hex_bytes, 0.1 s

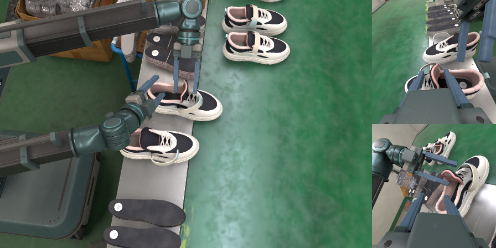R -86 931 460, 38 50 78, 26 75 -61, 48. L -4 961 470, -6 62 -78, -99 6 12, 48. Camera 1087, 0 94 35, 100 0 0

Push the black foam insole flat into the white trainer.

8437967B38098077FF64D8747F57A67FF8087FD669
